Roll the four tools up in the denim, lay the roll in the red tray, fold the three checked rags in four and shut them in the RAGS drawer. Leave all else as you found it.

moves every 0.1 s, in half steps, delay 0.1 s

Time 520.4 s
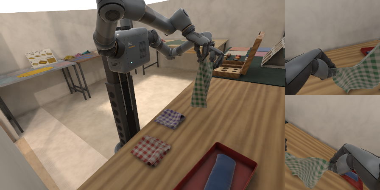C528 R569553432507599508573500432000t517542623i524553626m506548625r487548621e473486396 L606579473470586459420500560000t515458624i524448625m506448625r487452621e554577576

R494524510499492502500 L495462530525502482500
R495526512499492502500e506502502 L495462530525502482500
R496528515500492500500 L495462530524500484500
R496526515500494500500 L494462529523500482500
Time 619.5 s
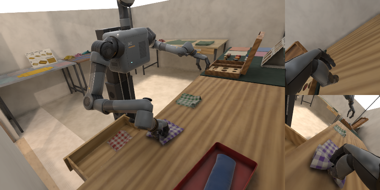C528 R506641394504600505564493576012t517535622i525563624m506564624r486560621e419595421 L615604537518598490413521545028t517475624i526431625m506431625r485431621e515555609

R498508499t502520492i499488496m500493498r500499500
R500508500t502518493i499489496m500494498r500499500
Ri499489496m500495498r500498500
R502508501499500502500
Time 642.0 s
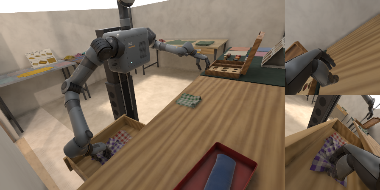C528 R421669388501600501563499578020t517531622i525567624m506569624r486566621e385579438 L615604536518598490413521545028t517475624i526431625m506431625r485431621e516555609

Rm500498500r500498500
Rt500502499i500497499m500498500r500498500
R498506499t500502500i500497499m500498500r500498500
hold
hold
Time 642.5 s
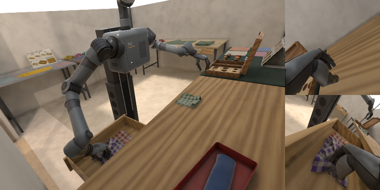C528 R421669388501600502563498578014t517535622i525564623m506566624r486563621e385579438 L615604537518598490413521545028t517475624i526431625m506431625r485431621e515555609

Rt500502500i500498500m500499500r500499500
hold
Ri500498500m500498500r500498500
Rt500502500i500498500
Ri500498500
Ri500497500m500498500r500499500
Ri500498500r500498500
Rt500499500i500499500
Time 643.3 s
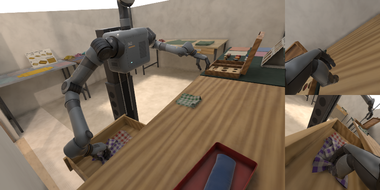C528 R421669388501600501563498578009t517537622i525562624m506563624r486560621e385579438 L615604537518598490413521545028t517475624i526431625m506431625r485431621e516555609

Rt500498501r500498500
Rm500500501
Rt500503499i500498499m500499500
Rt501511496i499493498m500496499
Rt502520492i499488496m500493498
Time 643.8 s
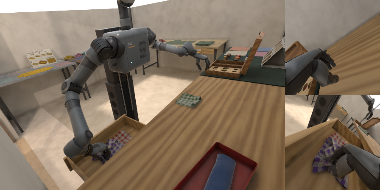C528 R421669388501600501563498578007t517538622i525561623m506562624r486558621e385579438 L615604537518598490413521545028t517475624i526431625m506431625r485431621e516555609

R498504499
Ri499490497r500499500
Rt502515494i499489497m500495498r500498500
Rm500494498
Rt502516493i499488496r500498500
Rm500493498
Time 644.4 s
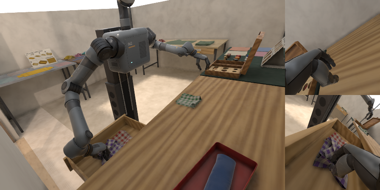C528 R421669388501600502563498578000t518543621i525558624m506559624r487556621e385579438 L615604537518598490413521545028t517475624i526431625m506431625r485431621e516555609

Rt502517493
Ri499487495r500499500
Rr500499500
Rt502518492m500493497r500498500
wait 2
R497502500
R497498500
R500492500
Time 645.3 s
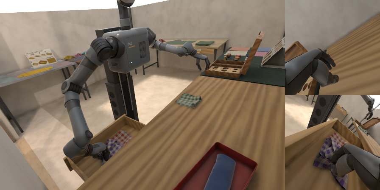C528 R421668388501600501563498578000t518543621i525558624m506559624r487553621e385579438 L615604536518598490413521545028t517475624i526431625m506431625r485431621e516555609

R502486501499500502500m500493497
R502482501i499486495
R500480500
R500478500499500502500
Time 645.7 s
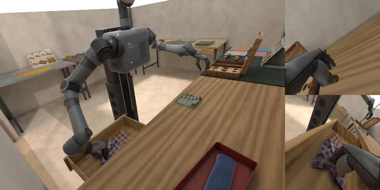C528 R421665388500600501563499578000t518543621i525558624m506558624r487553621e384577439 L615604536518598490413521545028t517475624i526431625m506431625r485431621e516555609

R502476501m500493497
R503474503497500500500
R506472505496500502500
R506468508497500503500
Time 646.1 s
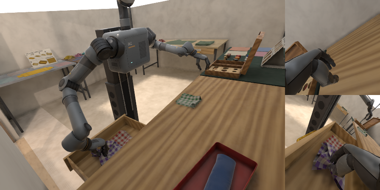C528 R421660388499600499563501578000t518543621i524558624m506558624r487553621e381575441 L615604536518598490413521545028t517475624i526431625m506431625r485431621e516555609

R506466508497500503500
R506472505497500503500
R505482504497500503500
R502490501
